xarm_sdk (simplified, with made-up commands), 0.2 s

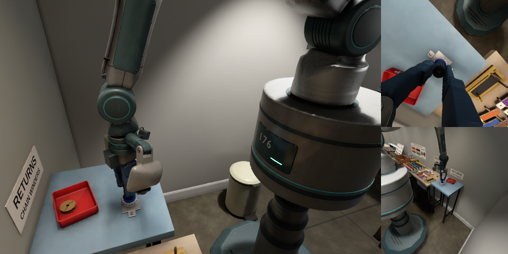R 541 -78 67, -1 0 -100, -35 94 1, 24. Base. Camera 580 373 496, -36 -80 -49, -92 40 3
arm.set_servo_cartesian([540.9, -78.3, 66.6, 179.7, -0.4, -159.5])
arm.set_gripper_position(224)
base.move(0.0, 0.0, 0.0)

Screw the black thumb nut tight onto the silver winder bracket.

arm.set_servo_cartesian([543.3, -77.2, 67.3, 179.6, -0.5, -169.0])
arm.set_gripper_position(116)
base.move(0.0, 0.1, 0.0)
